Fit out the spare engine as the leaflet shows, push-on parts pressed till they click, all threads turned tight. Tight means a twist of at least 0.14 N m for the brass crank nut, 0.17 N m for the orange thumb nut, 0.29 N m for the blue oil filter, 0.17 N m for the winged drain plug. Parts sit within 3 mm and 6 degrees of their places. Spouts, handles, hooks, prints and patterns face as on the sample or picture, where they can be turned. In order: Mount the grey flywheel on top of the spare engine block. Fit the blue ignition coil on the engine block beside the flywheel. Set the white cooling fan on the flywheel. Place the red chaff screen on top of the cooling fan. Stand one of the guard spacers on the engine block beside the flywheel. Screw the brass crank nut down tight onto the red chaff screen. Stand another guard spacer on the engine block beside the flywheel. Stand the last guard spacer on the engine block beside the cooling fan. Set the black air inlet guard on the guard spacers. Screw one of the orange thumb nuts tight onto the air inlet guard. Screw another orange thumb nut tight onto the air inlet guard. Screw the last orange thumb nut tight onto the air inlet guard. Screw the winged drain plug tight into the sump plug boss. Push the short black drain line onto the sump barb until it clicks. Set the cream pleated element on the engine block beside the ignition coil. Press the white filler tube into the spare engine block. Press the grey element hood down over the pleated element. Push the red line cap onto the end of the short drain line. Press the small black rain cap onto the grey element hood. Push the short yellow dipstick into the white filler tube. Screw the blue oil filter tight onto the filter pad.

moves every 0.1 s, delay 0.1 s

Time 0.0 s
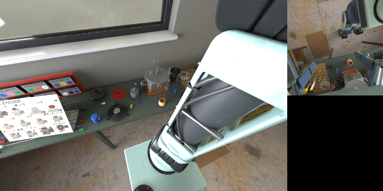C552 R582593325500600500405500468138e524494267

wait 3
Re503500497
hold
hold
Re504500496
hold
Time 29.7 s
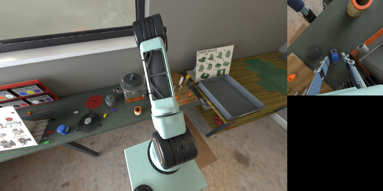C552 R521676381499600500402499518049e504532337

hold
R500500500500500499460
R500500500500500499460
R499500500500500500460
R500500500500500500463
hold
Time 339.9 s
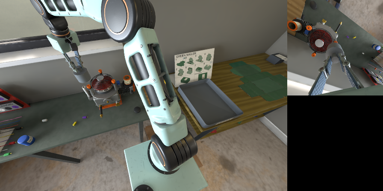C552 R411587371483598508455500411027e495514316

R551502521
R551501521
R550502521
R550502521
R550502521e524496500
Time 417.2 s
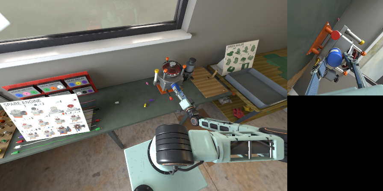C552 R569656385472499596420445477064e612590267

R499500500516500448500
R500500499516500448500e500505492
R501500500516500447500
R500500500516500447500e499507492
R499500500517500446500
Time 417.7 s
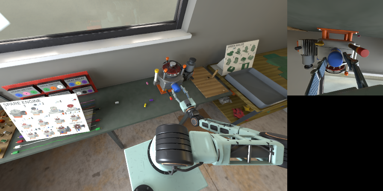C552 R569656385472498596414544475064e612592264

R500500500516500447500e499507491
R501500500516500447500e499507488
R500499500514499454460
R500500500503500491460
R500501500491500531460e501496505
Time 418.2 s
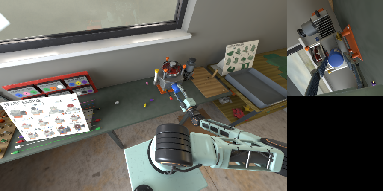C552 R569656385470498595489599498063e611596259

R499499500485500550460
R499498500484500554490e501493510
R499497500485500553490
R499497500484501554490e501494505
R500497500485501553500
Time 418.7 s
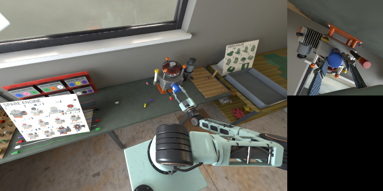C552 R569657385471499596417550475051e612591264

R500497500485501552500e500497505
R500497500485501554500
R500497501485502554500e500499503
R500497501485502552500
R500497501484502553500e500499500
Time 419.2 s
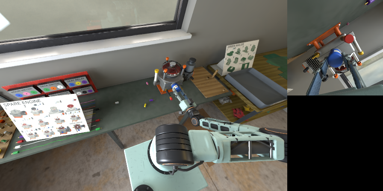C552 R568657385471500596412460473051e612589267

R501497501484503553500
R501498501484503553500
R501498501483502553500e500497501
R501498501483502553500
R501498501483502552500
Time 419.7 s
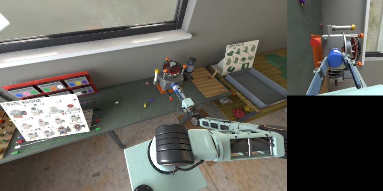C552 R568657385471500596489401497051e612587269

R501498501483501552500e500492504
R501498501483500554500
R501498501484500552500e500495504
R501499501483500553500
R500499501485500549500e501497504
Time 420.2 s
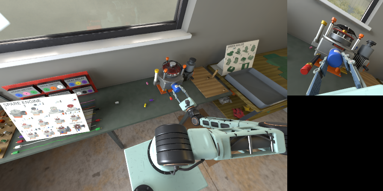C552 R569656385470501595581448526051e612584272

R500499500490500531500
R500499500497500511500
hold
hold
R500499500500500501513
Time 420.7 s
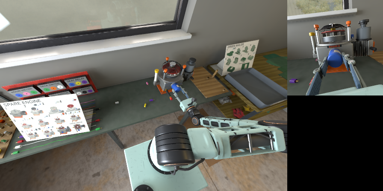C552 R569657385470501595594485530051e612584273

R500499500501500499500
R500501500506500479500e501502496
R500502500512500458500
R500501499515500450500
R500500499516500447500e500504495
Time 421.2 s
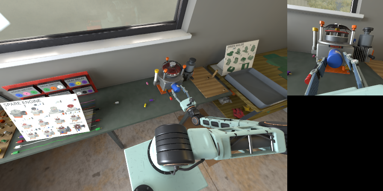C552 R569656386470501595585455527065e612584272

R500500500517500447500
R500500500517500447500e500507496
R500501500516500447500
R500500500515500447500e500504494
R500500500516500447500
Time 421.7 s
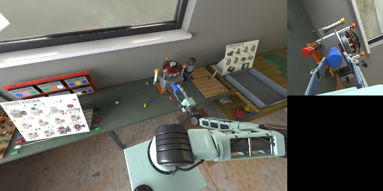C552 R569656386472500596495400499065e612587269

R500500500516499447500e500505495
R500500500516499447500
R500499500516500446500
R500500500516500448500e500505494
R500500500516500448500
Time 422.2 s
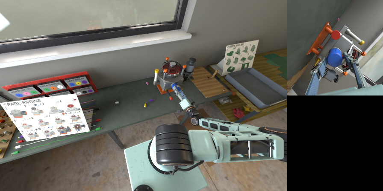C552 R569656386472499596419446476065e612589267

R500500500516500448500
R499500500516500448500e500504494
R500500500517500446500e499508493
R501500499516500447500e499507492
R500500500516500447500
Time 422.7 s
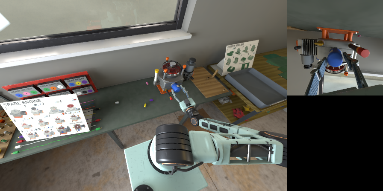C552 R569657386471498596419554477065e612593263

R499500500516500447500e499507492
R500500500516500446500e499507488
R501500500514500455460
R500500500503499491460
R500500500490500531460e501494505
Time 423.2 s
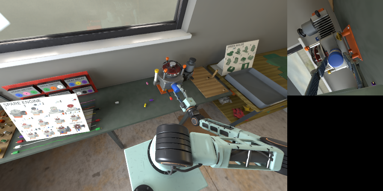C552 R569656386470498595490599499064e611595260

R500500500485500549460
R499498500484500553490e501493508
R499497500485501553490
R499497500485501554490
R500497500485501553500e500497507
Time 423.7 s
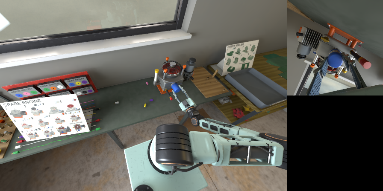C552 R569657385471499596422559477052e612592263

R500497500485501553500
R500497500485502553500e500499502
R500497500485502553500
R500497500485502553500e500499502
R500497500484503554500e500499500
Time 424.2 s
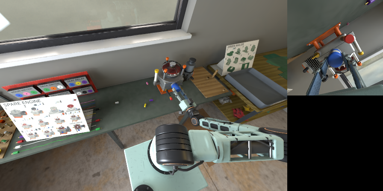C552 R568657385470500595417451474052e612588268

R501497500484503553500
R501497501484503552500e500498500
R501498501483502553500
R501498501483502552500e500496501
R501498501483501552500
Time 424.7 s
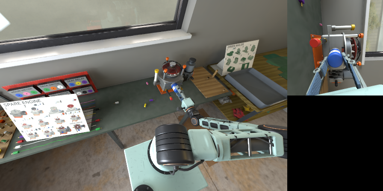C552 R568657386471500596489401496052e612587270

R501498500483501553500e500495502
R501498500482501553500
R501498500483501552500e500495503
R501499500484500552500
R501499500485500550500e500498503
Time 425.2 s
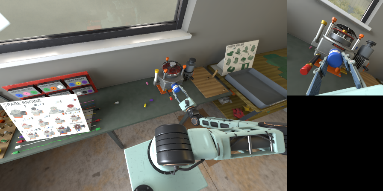C552 R568656386471501596582449526052e612584272

R500499500491500531500
R500499500497500511500
hold
hold
R500499500500500501513
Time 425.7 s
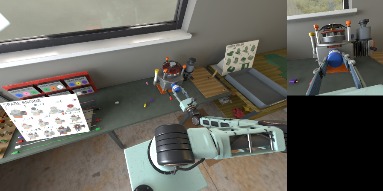C552 R568656386470501595594485530052e612584273

R500499500501500499500
R500499500506500481500
R500502500511500461500e501501495
R500501500515500451500
R500501499515500451500
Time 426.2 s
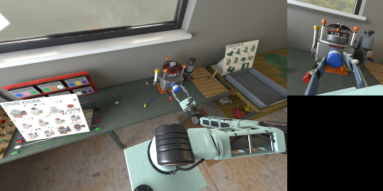C552 R569656386471501596582448526065e612584272

R500501499515500450500e500504496
R500500500515500451500
R500500500515499451500e500505495
R499500500515499450500
R500500500515500451500
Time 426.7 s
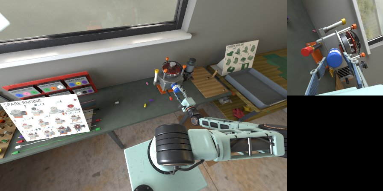C552 R569657386472501596505400502065e612587270

R500500500515500450500e500505495
R500500500515500450500
R500500499515500450500
R500500500516500450500e500505496
R500500500516500450500
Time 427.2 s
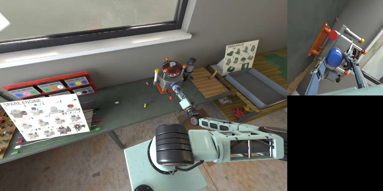C552 R569656386472499596423440477065e612589268

R500500500515500451500e500504495
R500500500515500450500
R500500500515500450500e500504494
R500500500513500458460
R500499500502500492460
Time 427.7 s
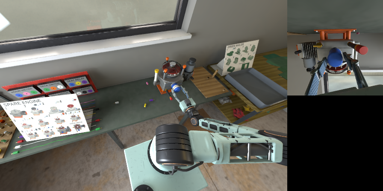C552 R568656386472498596409532474065e612591265

R500500500491500529460e500498502
R500500500486500546460
R501500501485500550490e500497505
R500500501484500550490
R500500500485500549490e500497504
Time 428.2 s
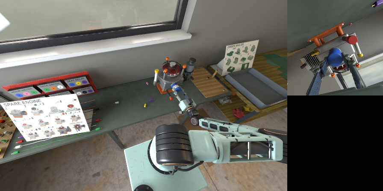C552 R569656386472499596408471473051e612590267

R500500500485501550500
R499500500485501550500e500497504
R499500500485500550500e500498502
R499499500485500549500
R498499500485500550500e500497503
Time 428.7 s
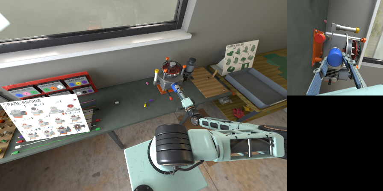C552 R569657386472500596471405492051e612588269

R498499500485501549500
R498498500485501550500e500497502
R500500500501500498500
hold
hold
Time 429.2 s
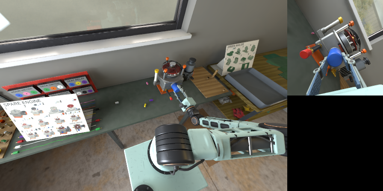C552 R569657386472501596516401506051e612586271

hold
hold
R500500500499500505500
R500500500497500510500
R500500500496500513500
R500500500497500513500e500503499
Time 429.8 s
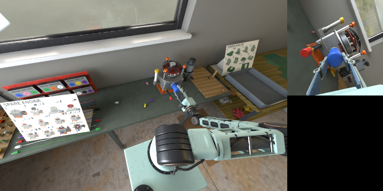C552 R569657386472501596522403508051e612586271

R500500500498500508500
hold
R500499500500500502500
hold
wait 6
R500499500499500505500
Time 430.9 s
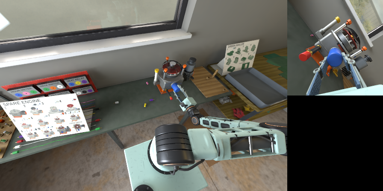C552 R569656386472502596533406511051e612585271

R500499500498501508500
R500499500499501506500
hold
hold
R500499500500500504513
hold
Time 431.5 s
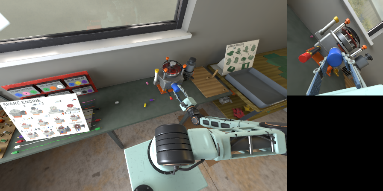C552 R569656386471502596537408513051e612585271

hold
hold
hold
hold
hold
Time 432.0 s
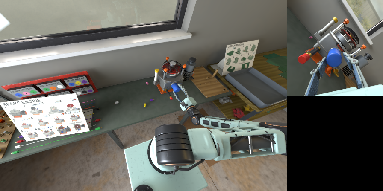C552 R569656386471501596539409512064e612585271

hold
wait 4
R500501500
hold
hold
hold
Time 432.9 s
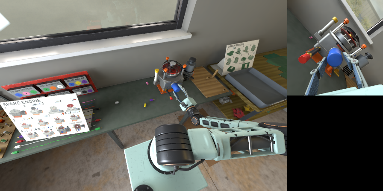C552 R569656386471501596540409513064e612585271

R502500495
R504500488
R507498477
R510494469e500487477
R511482468e499475473
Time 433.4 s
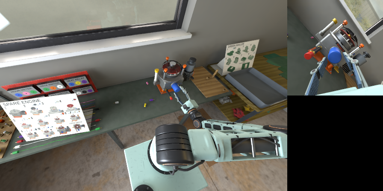C552 R571655379472501596540409513064e612583268

R509471471500500500500
R507470477
R505477482
R504485488
R502491493
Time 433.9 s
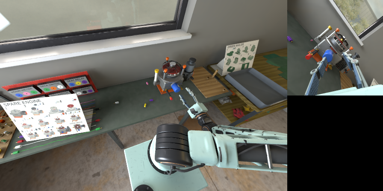C552 R575643366472501596540409513064e610568256

R502495497
hold
hold
hold
hold
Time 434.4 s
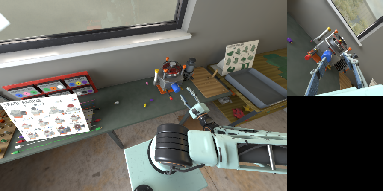C552 R576642364472501596540409513064e609565255

hold
hold
hold
hold
hold
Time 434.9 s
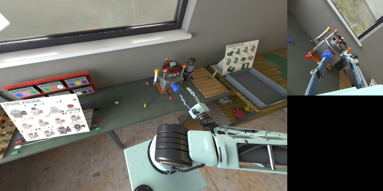C552 R576642364472501596540409513064e609565255

done
